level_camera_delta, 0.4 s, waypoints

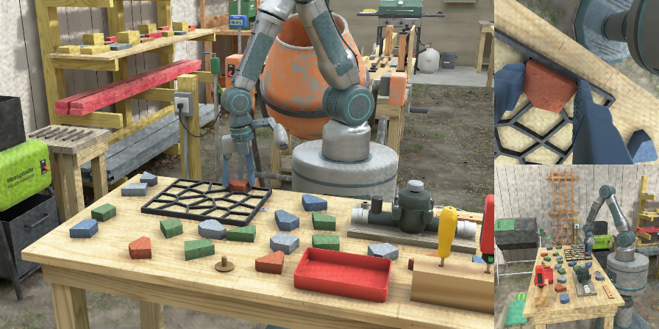R 3 589 1550, 15 99 0, 99 -15 -4, 60. Base. Camera 625, 0 33 95, 100 1 0

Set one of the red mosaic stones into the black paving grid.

R500500500500500500515 B500500500
